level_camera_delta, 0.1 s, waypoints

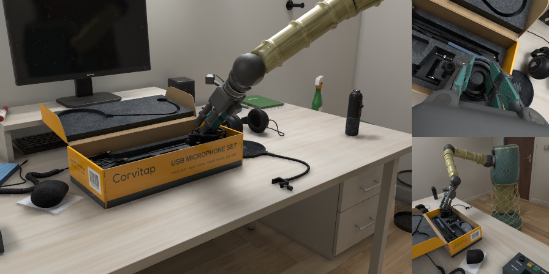R 7 362 1218, -46 77 45, 69 0 72, 34. Camera 496, 0 32 95, 100 0 0

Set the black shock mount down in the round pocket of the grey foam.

R501514499500500500466
